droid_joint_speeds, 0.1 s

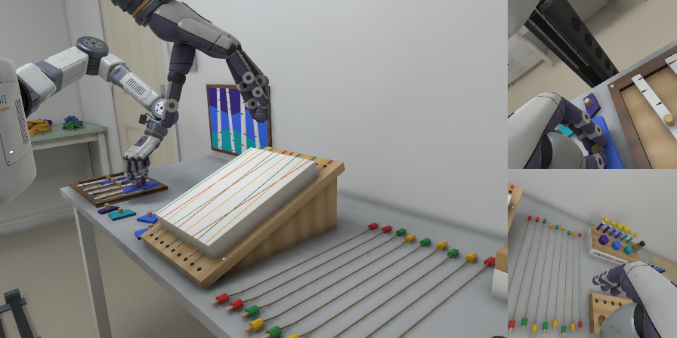R joints -2 115 19 111 102 -62 30, 490 -388 331, 0 0 -100, 100 0 0, 96, tips 15 -12 123, 21 106 124, 4 106 125, -13 107 122, -28 104 102. L joints -53 122 26 113 135 -72 -122, 339 305 62, -2 1 -100, 83 55 -1, 5, tips 15 -36 124, 24 -55 126, 7 -57 125, -10 -40 64, -21 -39 58. Torso joints 617. Base. Camera 423 -898 397, 21 94 -27, 97 -24 -5

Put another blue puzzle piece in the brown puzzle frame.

[-0.03, 0.01, 0.01, -0.02, 0.01, 0.01, -0.01, 0.00, 0.000, 0.000, 0.000, 0.000, 0.000, 0.000, 0.000, 0.000, 0.000, 0.000, 0.000, 0.000, 0.000, 0.000, 0.000, 0.33, -0.40, -0.39, 0.01, -0.23, -0.22, -0.17, 1.00, 0.000, 0.000, 0.000, 0.000, 0.000, 0.000, 0.000, 0.000, 0.000, 0.000, 0.000, 0.000, 0.000, 0.000, 0.000, 0.000, 0.000, 0.000, 0.00]
